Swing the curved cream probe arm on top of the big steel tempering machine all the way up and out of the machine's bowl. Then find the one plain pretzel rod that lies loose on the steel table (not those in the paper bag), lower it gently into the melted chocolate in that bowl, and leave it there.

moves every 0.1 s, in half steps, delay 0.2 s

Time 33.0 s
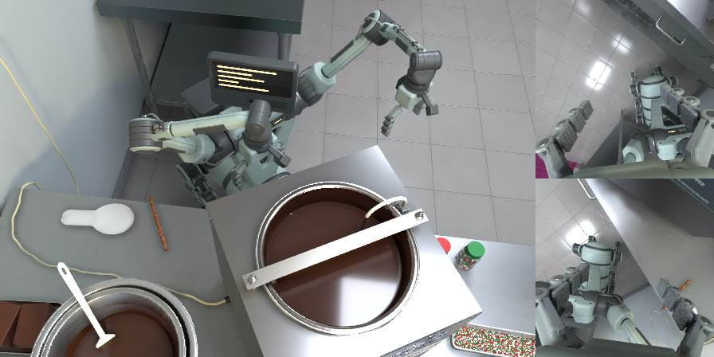C559 R499775418500600500421500438116e425754434 L600775463500600500421500438116e589754537

hold
R500496500 L500496500
R500486500e500486500 L500486500e500486500
R500472500e498470500 L500474500e500470500
R500460500e500460500 L500462500e500460500
R500452500e502458500 L500452500e498458496
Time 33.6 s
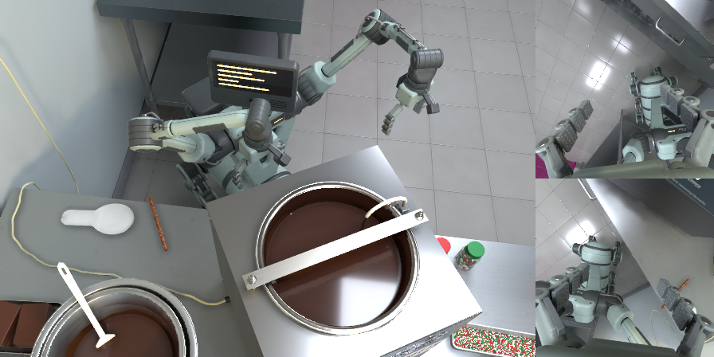C559 R499773418500600500421500438116e425753435 L600773463500600500421500438116e589753537

R500450500e504456502 L500448500e498458494
R500456500e502458502 L500454500e498458498
R500460500e500460500 L500460500e500460500
R500462500e500460500 L500462500e500460500
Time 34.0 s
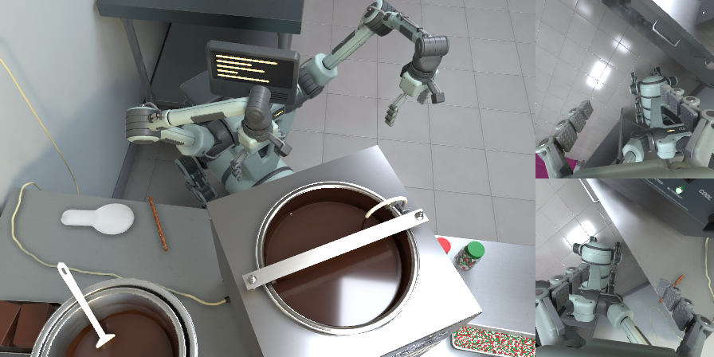C559 R499762418500600500421500438116e426744435 L600762463500600499422500438116e588743536

R500462500e500460500 L500462500e500460500
R500462500e500460500 L500462500e500460500
R500460500e500460500 L500460500e500460500
R500460500e500460500 L500460500e500460500
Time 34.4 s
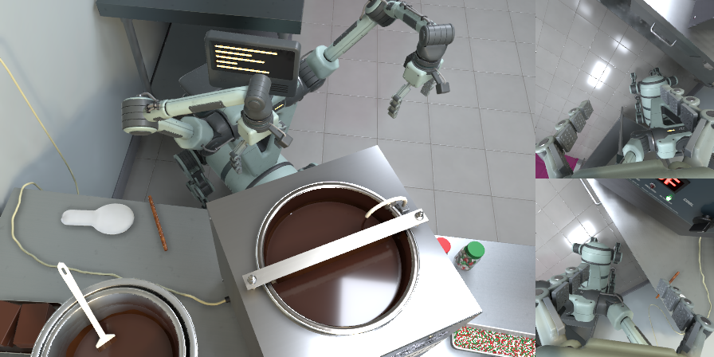C559 R499754418500600500421500438116e426735435 L600753463500600500421500438116e588734536

R500460500e500460500 L500460500e500460500
R500462500e500460498 L500462500e502460500
R500466500e496462498 L500466500e504460504
R500476500e494468498 L500476500e504466506
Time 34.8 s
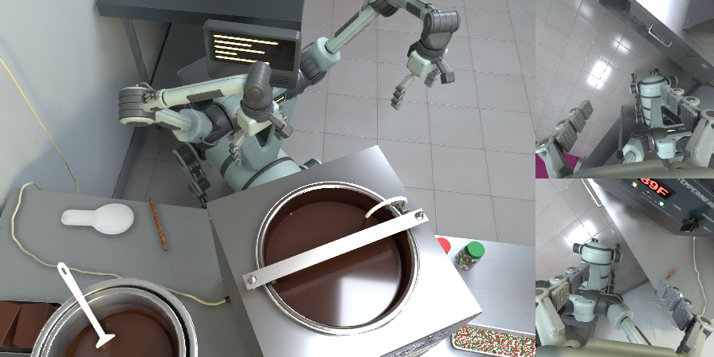C559 R499745418500600500421500438116e426726435 L600744463500600500421500438116e588726536

hold
R500498500
hold
hold
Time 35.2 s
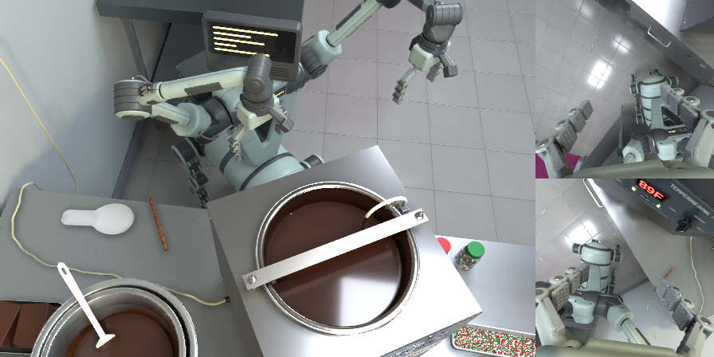C559 R499741418500600500421500438116e425719434 L600741463500600500421500438116e589719537

hold
L495492490498508494460
L490484475499518488460
L483474461497528482460e485492467
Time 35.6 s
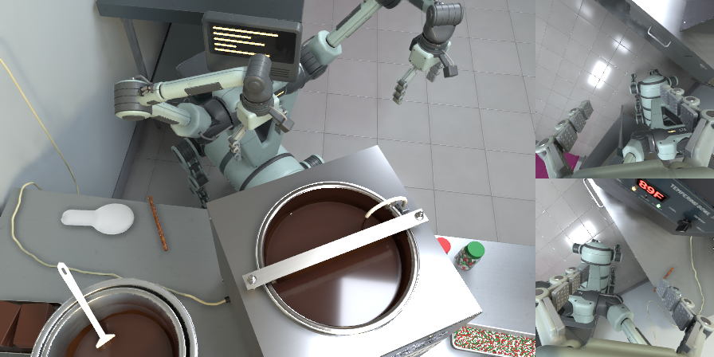C559 R499740418500600500421500438116e425719434 L600740463500600499421500439116e589719537

L478468450496536476500e479490462
L476464446494540471500
L474462444494542469460
L474460442496542470460
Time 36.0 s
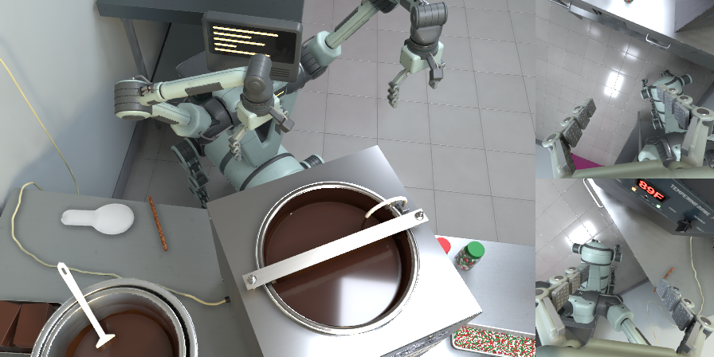C559 R499741418500600500421500438116e425719434 L597734453516599496410512459102e585717530

L475460440496542472460
L475460440496542472460e462490475
L476460442494544469468e462488479
L474458442494544469500e465492481
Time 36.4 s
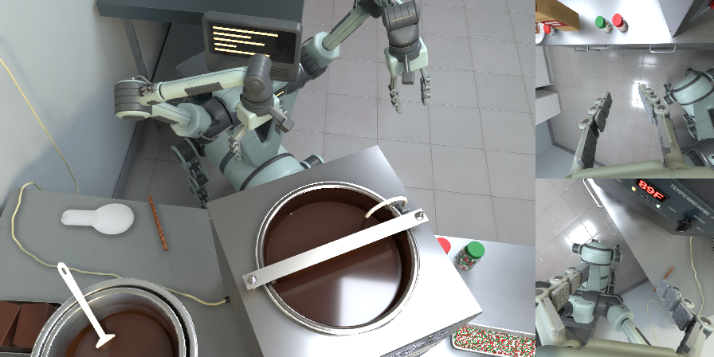C559 R499741418500600500421500438116e425719434 L591725440534593485406533489045e577714522

L474458442496542472500e471494480
L475458440496542472500e473494480
L475460440496544470500e477498484
L473460440496544470500e479500484
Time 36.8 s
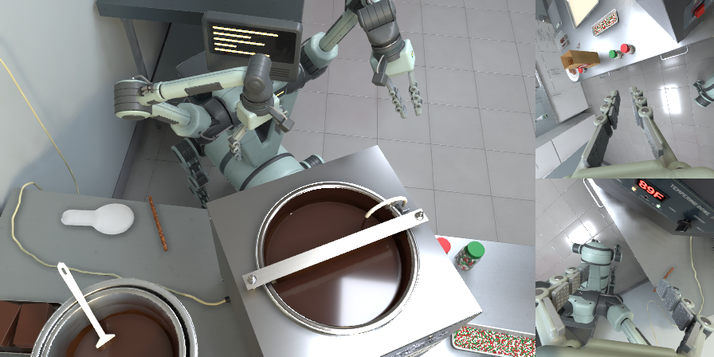C559 R499740418500600500421500438116e425719434 L585716427546583470417553517020e569713516

L473460440496544470500e483500485
L473460440494544471500e487500487
L471462440494542471500e491502487
L469466439496542470500e493504483
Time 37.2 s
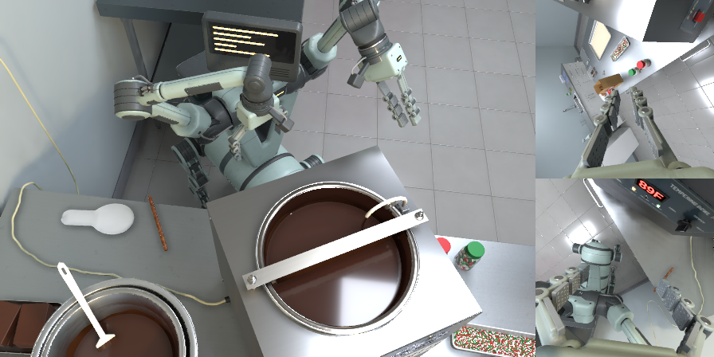C559 R499740418500600500421500438116e425719434 L580707413551571452441570541020e564712511

L467468437496544470500e497504484
L467474437496544472500e501506484
L465478437494544471500e503508484
L463482437494544469500e507510483
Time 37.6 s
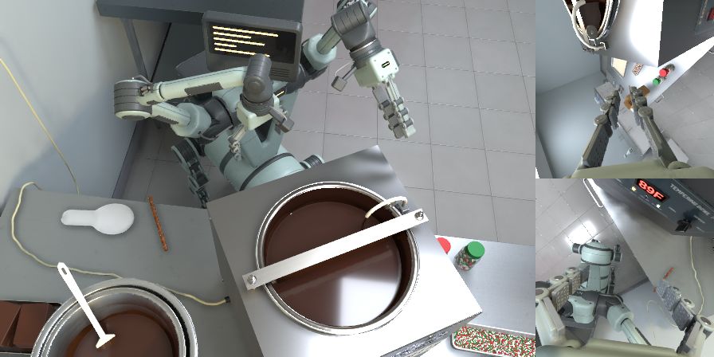C559 R499740418500600500421500438116e425719434 L573700400547559434474580553020e562713507

L461488435494542469500e510512479
L457494434494544471500e512514477
L457500436494544471500e512516475
L457502438494542471500e512518473
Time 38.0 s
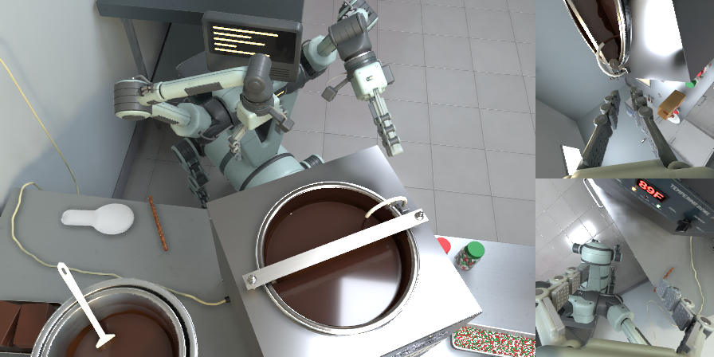C559 R499740418500600500421500438116e425719434 L564696385535547419511584554020e563716502

L458504443494538473500
L467504453496530480500
L476502468495522486500
L489500485497512492500
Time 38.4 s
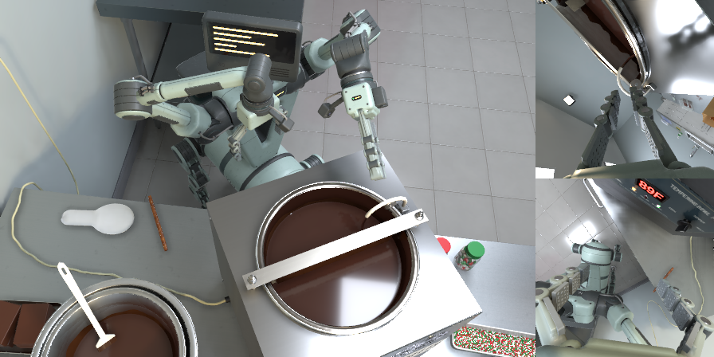C559 R499740418500600500421500438116e425719435 L555697372518539410543579543020e564720496

L498500496
hold
hold
L500502494
L501506486
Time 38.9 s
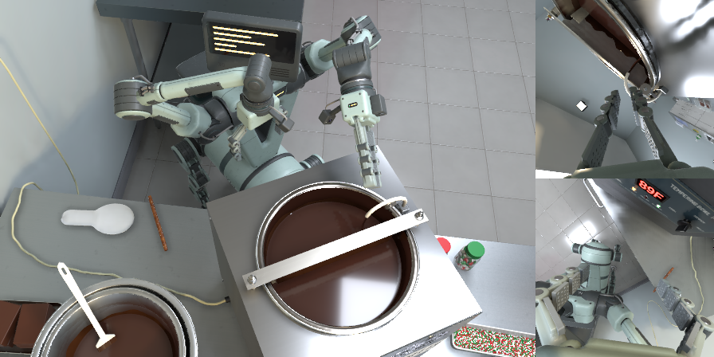C559 R499740418500600500421500438116e425719434 L553697369513537408550577539020e565722493

L500512478500502500500
L500516472
L502516468
L504514470
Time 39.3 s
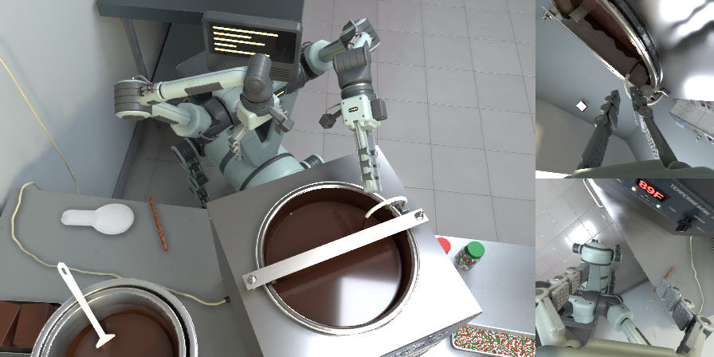C559 R499740418500600500421500438116e425719434 L553698366513537408550577538020e564723490

L504512476
L503508484
L503504492
hold
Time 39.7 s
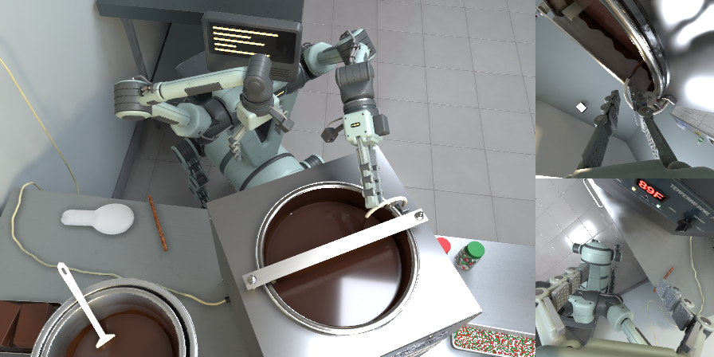C559 R499740418500600500421500438116e425719434 L554702360512537408550577538020e562727485

L500500500
L500500500500500500488
hold
hold
hold
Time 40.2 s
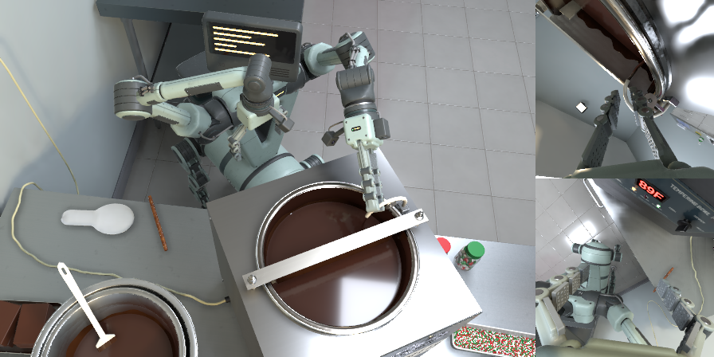C559 R499740418500600500421500438116e425719434 L555702359512537408550577538020e561727484

hold
hold
hold
hold
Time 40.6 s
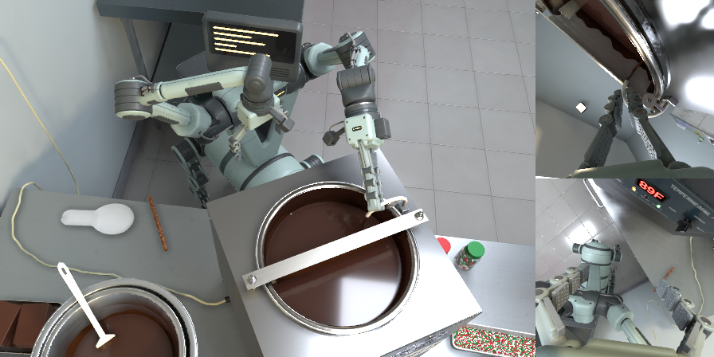C559 R499740418500600500421500438116e425719434 L555702359513537408551577538009e561727484

L500494500499496512500
L506486502496490524500
L514478505495486538500
L521474508494482548500
L527474510492478554500
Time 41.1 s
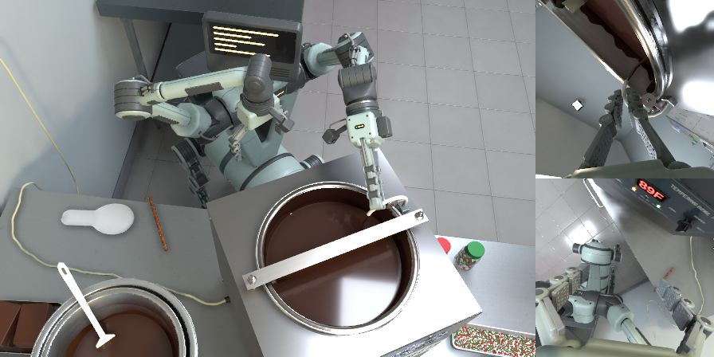C559 R499740418500600500421500438116e425719434 L556701359513538408542582539009e560727484

L533476513492476558500
L539478513492476558500
L543484513494476558500
L547490514494474558500e513494511
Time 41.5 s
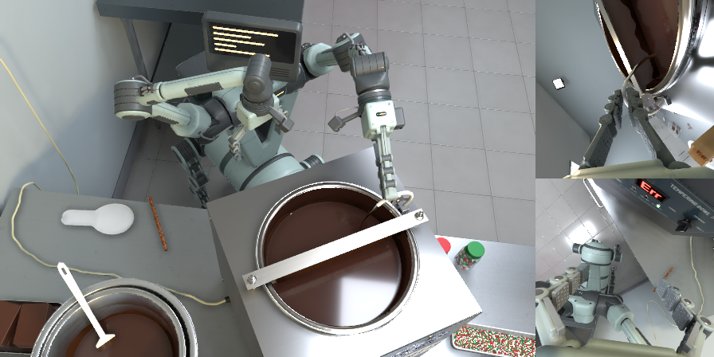C559 R499740418500600500421500438116e425719434 L561695362512537408502593538009e559727483

L547498514494474558500e529492520
L549506514494476556500e540494523
L547512514494476556500
L545520512494476558500
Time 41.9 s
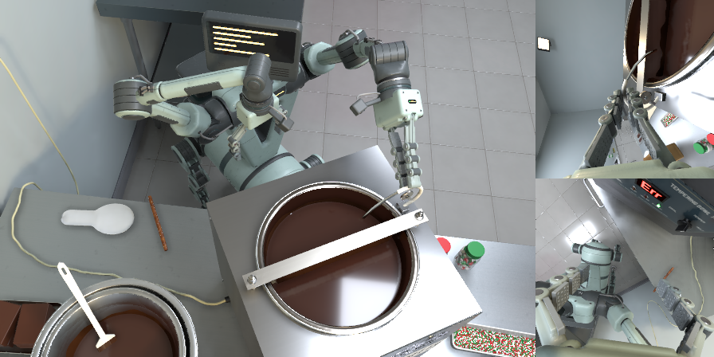C559 R498740418500600500421500438116e425719434 L571692366512537408455585528009e562726485

L541526511494476558500
L537532509496476558500
L534536507496478558500
L528540506496478558500e540502531
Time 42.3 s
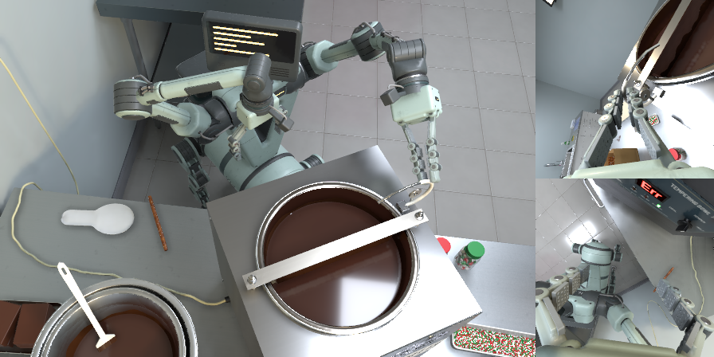C559 R499740418500600500421500438116e425719434 L581695370513536408420559512009e574726493

L524542504496478558500e534500531
L516542501496478556500e528502526
L512542501496478554500e524504522
L506538498496480548500e519504517
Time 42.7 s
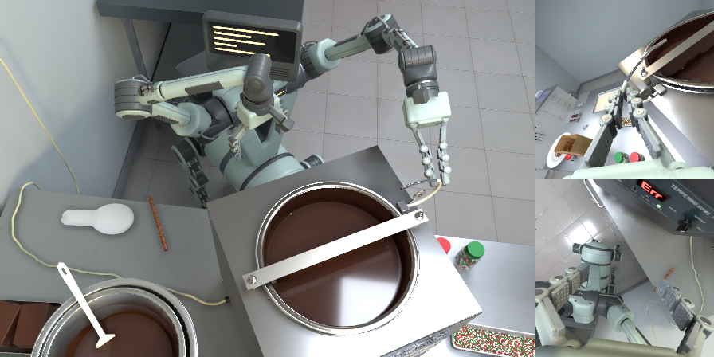C559 R499740418500600500421500438116e425719434 L588702373512537408402519494009e583726500

L502534498495484542500e513502515
L498528496495486538500e509502511
L496524496498488532500e508502507
L496518496498492524500e504500504
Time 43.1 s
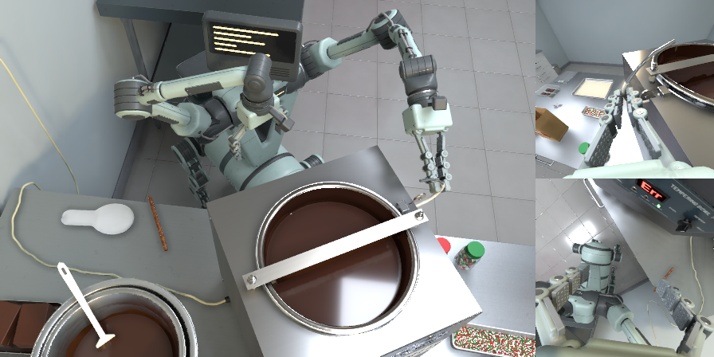C559 R499740418500600500421500438116e425719434 L591710374513537408404482479009e588727505

L494512496499496516500e502500502
L494506496499498508500
hold
hold
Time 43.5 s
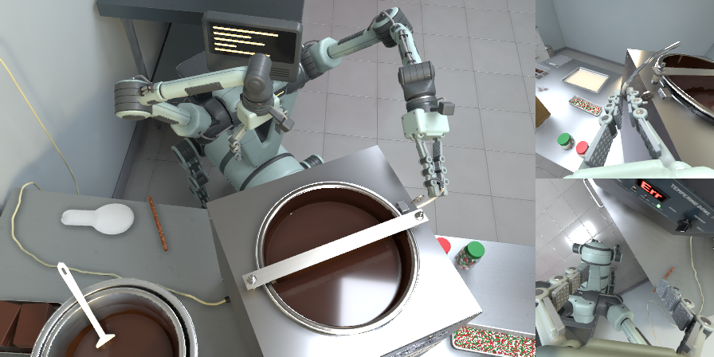C559 R499740418500600500421500438116e425719434 L591714373513537408411464473009e589727507

R487518493500502500460 L496504496502502500510
R471536486498506500460
R454556476498508498460
R444572470498510498500 L496506498
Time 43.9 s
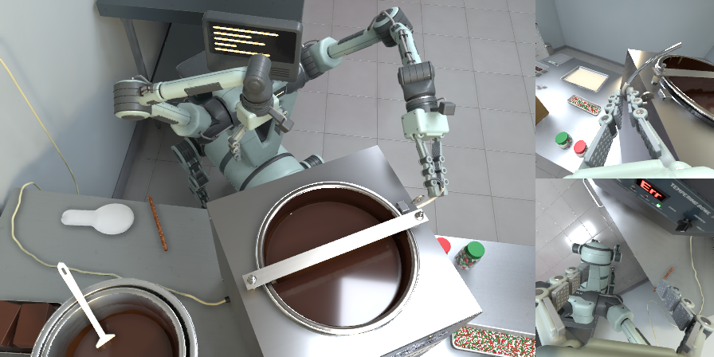C559 R498742418500600500421500439116e424720434 L591714373513537408411463473009e589727506

R434582467498512498500 L498502498500500500500
R430584469498512498460e423566490 L500498502
R424582470498510500460e425558514 L499494512
R420578472500510500460e430556527 L498490522
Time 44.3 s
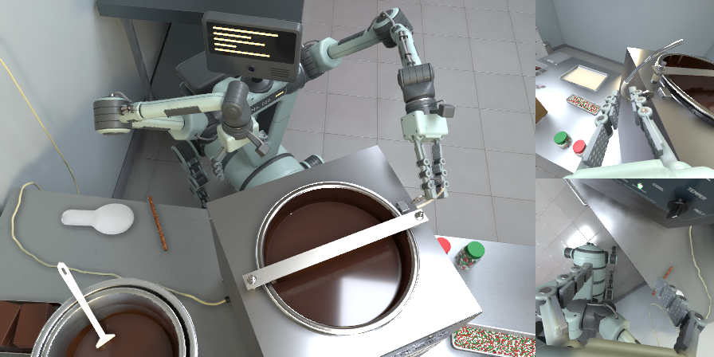C559 R486757412502600498416500445103e409731430 L590715373512538408411463473019e589727506

R418574472500510502460e433552535 L497486534
R414570469502508504471e442540546 L495482544
R410566471502508504500e448536554 L494478556
R408564473502508504500e453532559 L493474562
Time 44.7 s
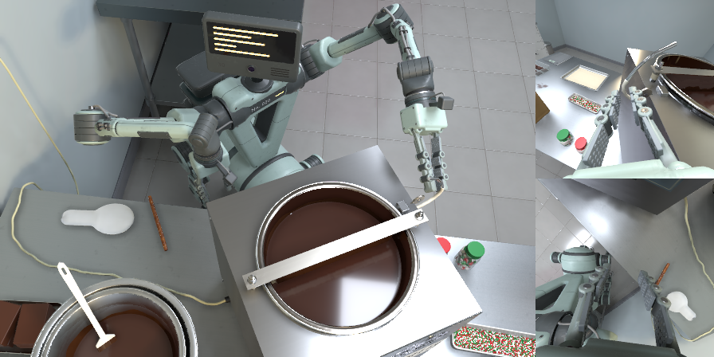C559 R469775405503600498412501452046e393745434 L590713377512537408411463473019e590726510

R406564471502508504500e460538551 L493472564
R408566469502508506500e463542543 L493474564
R412566471500508504500e471536542 L494478556
R418560476500510504500e476522546 L492480548
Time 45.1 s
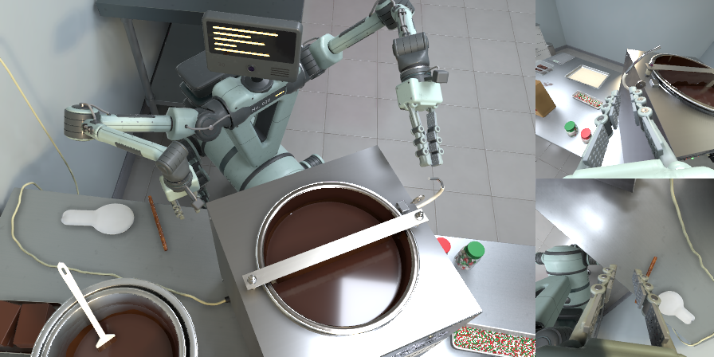C559 R449790398502600500410501457032e381755445 L588707391513537408411463473019e592723522

R433548481500508504500e487510539 L495486536
R453534486 L498490526
R475516492500504502500 L499496512
R490502497
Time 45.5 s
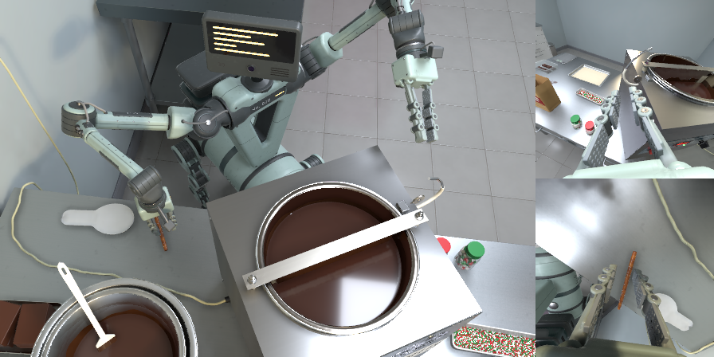C559 R432804392501600501408501462032e376761454 L586703401512537408411463473019e593722530

hold
hold
R500512496
R503528492
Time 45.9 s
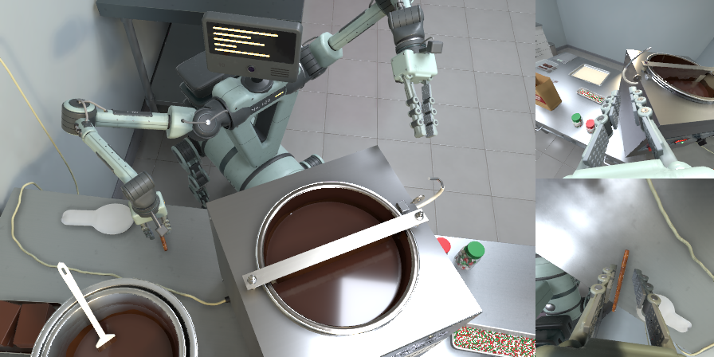C559 R429806391500600501407501463032e376761455 L586702403512537408411463473019e593722531

R503540492500498500500
R502546494
R502540496
R502532498
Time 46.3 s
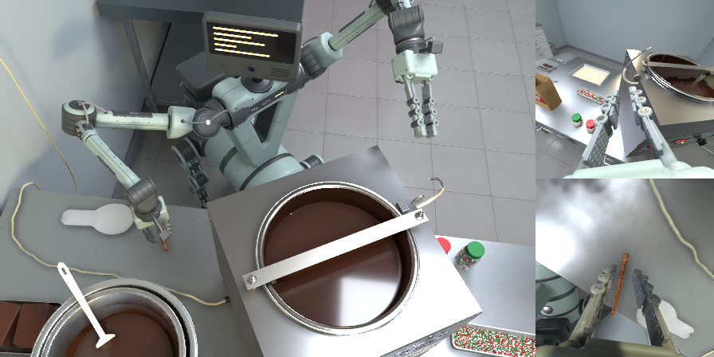C559 R429811390500600501407500463032e375762454 L586702403512538408411463473019e593722531

R500522500
R498514500
hold
hold
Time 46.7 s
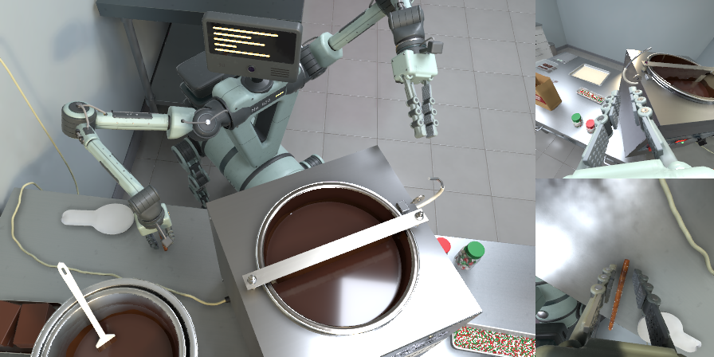C559 R430819390500600501407500463032e375763454 L586702403512538408411463473019e593722531

R500500500498500500476
hold
hold
hold
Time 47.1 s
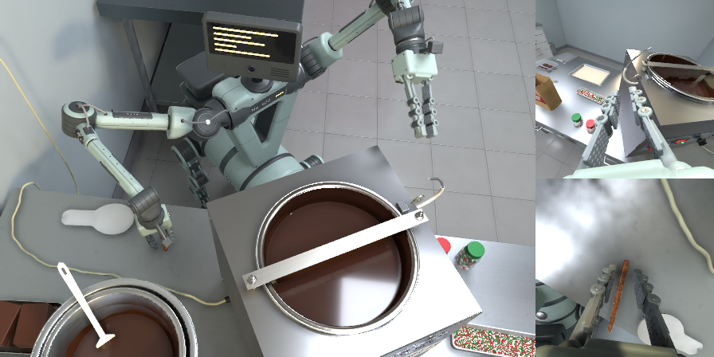C559 R430820389500600500407500463032e375763455 L586702403512538408411463473019e593722531

hold
hold
hold
hold
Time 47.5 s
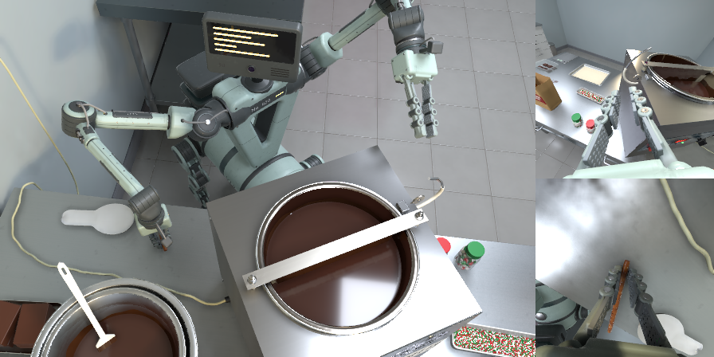C559 R430820390500600500407500463012e375763455 L586702403512538408411463473019e593722531

hold
hold
R502478502
R502452502498500496500
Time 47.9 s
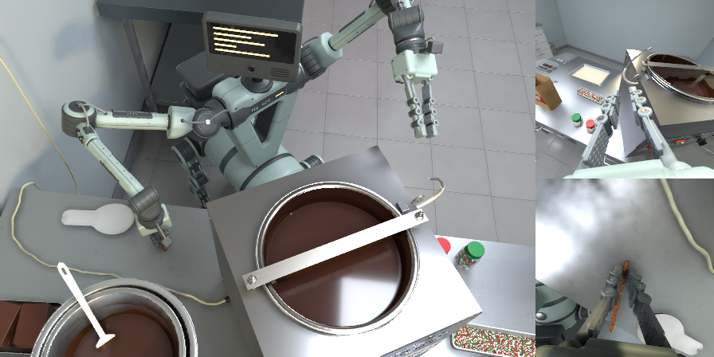C559 R430820390500600500407500463011e375763455 L586702403512538408411463473019e593722531

R506426504493502483500
R513410509490502473500
R523406518489502461500
R528410522488500451500
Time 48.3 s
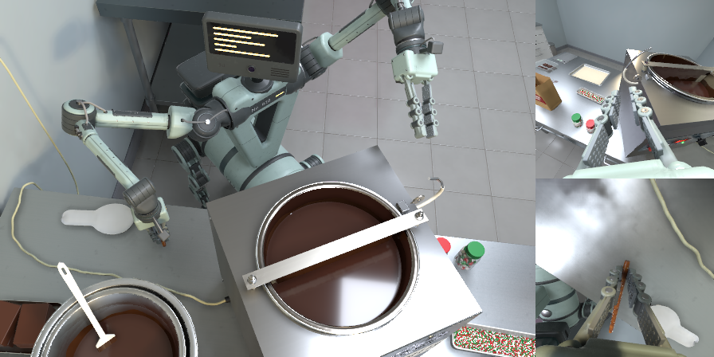C559 R430810390506600497407504463011e374763457 L586702403512538408411463473019e593722531

R532422523488498447500
R535432521490498445500
R535440517492496445500e485572511
R535442513492492445500e488578495
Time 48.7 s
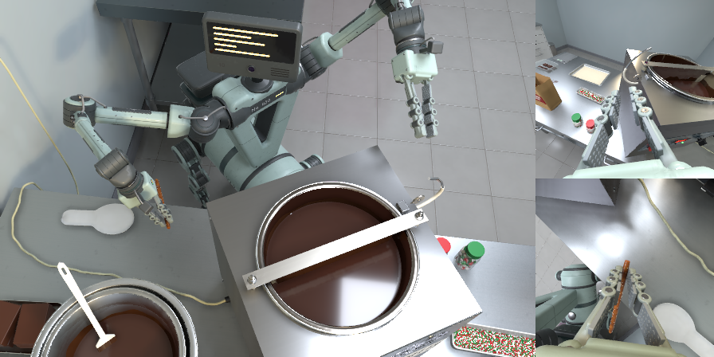C559 R436790395539592489413532462011e371771466 L586702403512537408411463473019e593722531

R540442507492490445500e494580477
R542438503494488447500e496572470
R548426496498484450500
R557414490500482450500
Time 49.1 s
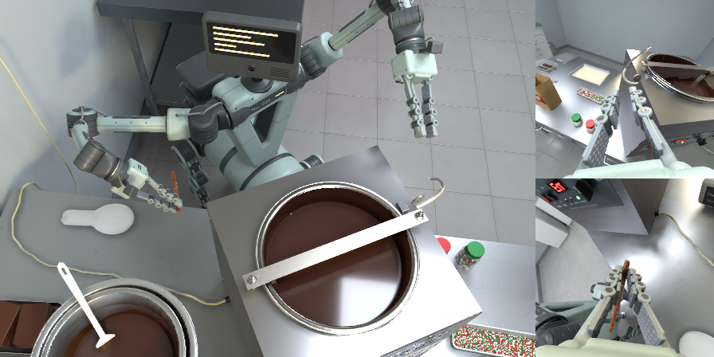C559 R444777398573567487435562455011e368787466 L586702403512537408411463473019e593722531

R563402485500480454500
R564396479501480462500
R564392477504482468500
R566392477506484472500
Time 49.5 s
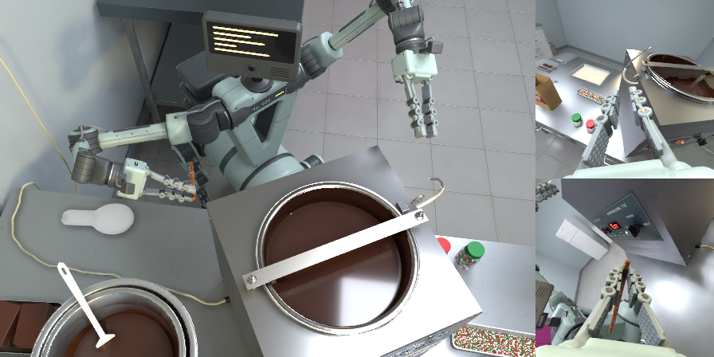C559 R456758396593535498469580448011e370794454 L586702403512537408411463473019e593722531

R564390477506486474500
R560388475508490477500
R554388472510496481500
R553388466511504483500
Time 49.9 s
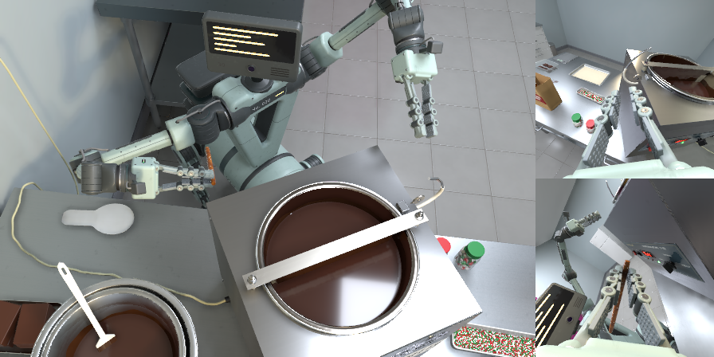C559 R470734391598515512493586449011e379790430 L586702403512537408411463473019e593722531

R552392456515512489500
R552396446516520495500e594446423
R555404434518532503500
R558416426519542512500
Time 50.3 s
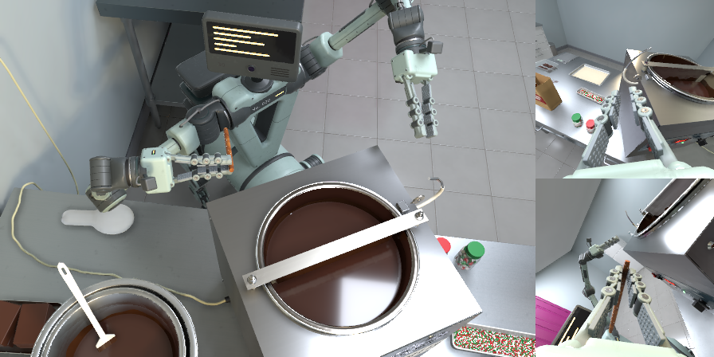C559 R482710384599504511502590457011e399784407 L586702403513537408411463473019e593722531

R556430424519548515500
R552444426517550519500
R544458429514552521500
R539470433514552521500
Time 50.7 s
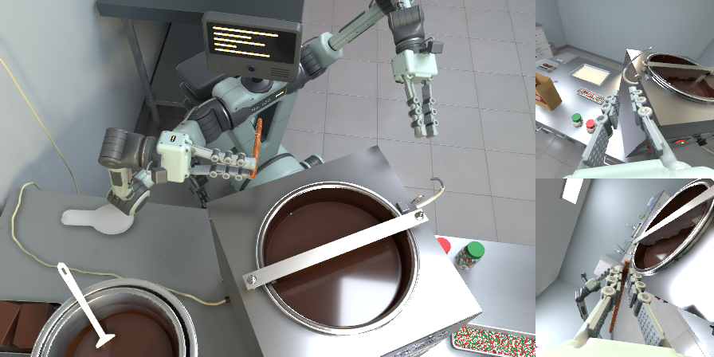C559 R494691369598512486484595472011e419765398 L586702403512538408411463473019e593722531

R535480437512552521500
R533492442508552523500
R530504448504552524500
R527512456502552526500
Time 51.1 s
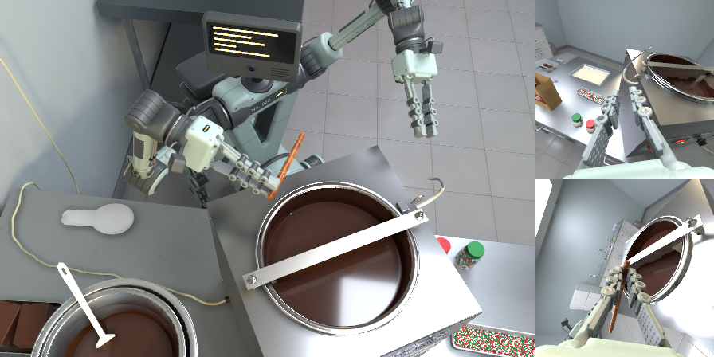C559 R504684355583531454461592491011e433745402 L586702403512537408411463473019e593722531

R523520466502546526500
R518526475500538524500
R511524483500526520500
R507518490501516514500
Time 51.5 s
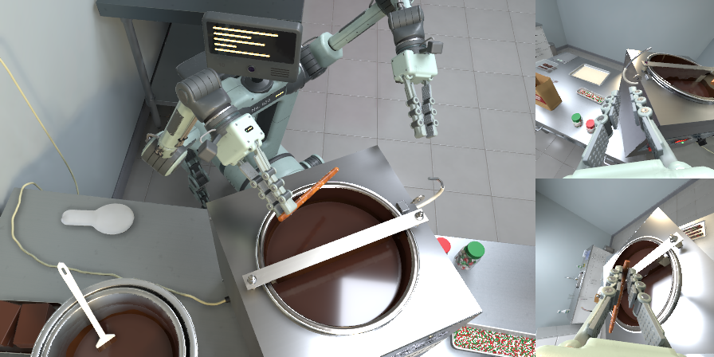C559 R510685347555546430444582511011e445734408 L586702403512538408411463473019e593722531

R502508496500508506500
R500504498
hold
hold
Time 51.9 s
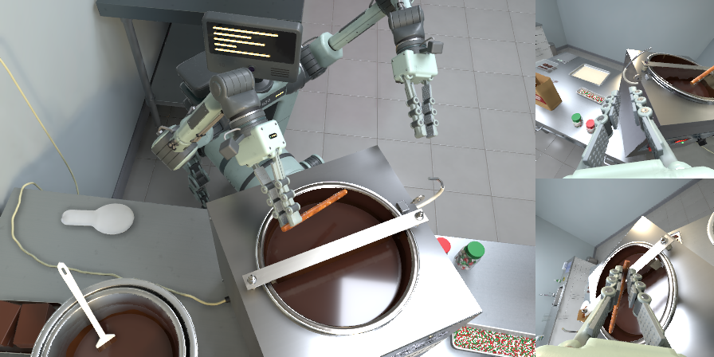C559 R512689344539551424438576519011e450732410 L586702403512538408411463473019e593722531

R502504500500504504500
R506512498501508508500
R510520499501512514500
R512526499501516518500
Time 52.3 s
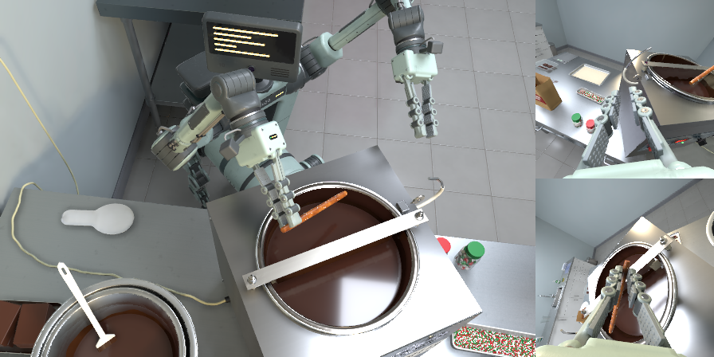C559 R512690344538551423437575519011e450732410 L586702403512538408411463473019e593722531

R510526501501516518500
R510526503501514516500
R508524503503512514500
R506522502503510512500
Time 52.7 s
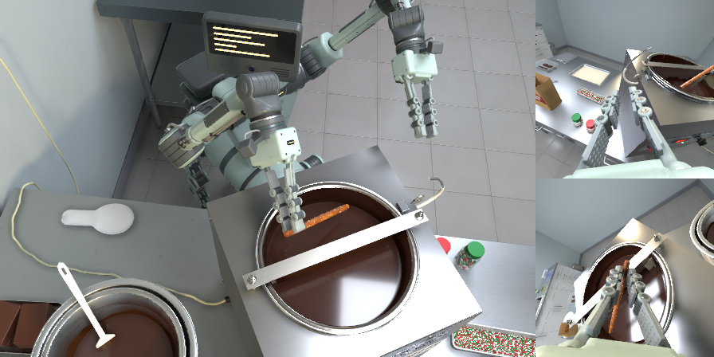C559 R515695344523555420431567527011e455731410 L586702403512538408411463473019e593722531

R506520504503508512500
R506520506503508510500
R506520504501508510500
R508520505501508512500
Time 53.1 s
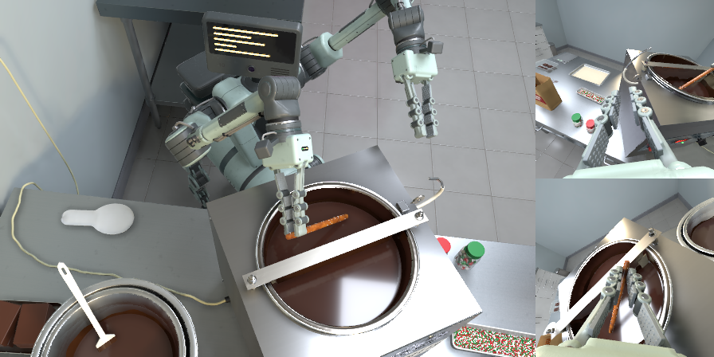C559 R516700345511558419427560533011e458730411 L586702403512538408411463473019e593722531

R506520506503508512500
R506520506503506510500
R506520506503506510500
R506520506503508512500
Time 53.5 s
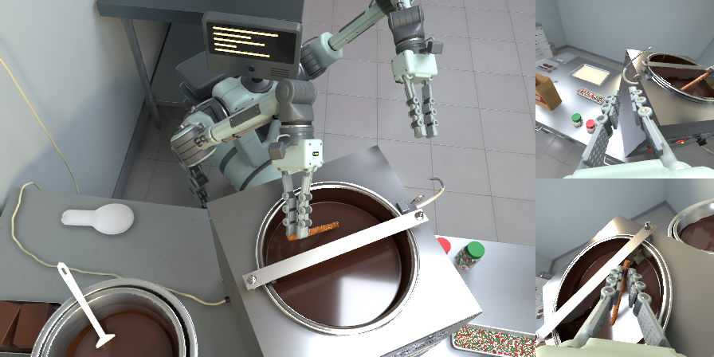C559 R517704346501560420424553539011e461730411 L586702403512538408411463473019e593722531

R506522506503508512500e510496505
R506520506501508510500e506494506
R502516506501506508500e506494506
R502512504501504508500e506494506
